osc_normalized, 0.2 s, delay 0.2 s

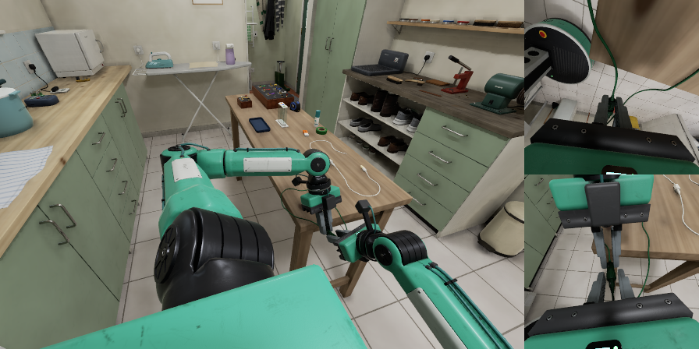R 403 411 39, -8 74 -67, 97 20 11, 23. L 396 449 31, 8 -44 -89, 98 17 1, 13. Camera 80 87 567, 24 76 -60, 95 -30 0

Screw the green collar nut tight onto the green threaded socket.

[-0.012, -0.004, -0.013, 0.121, -0.656, 0.155, 0.57, 0.000, 0.000, 0.000, 0.000, 0.000, 0.000, 1.00]
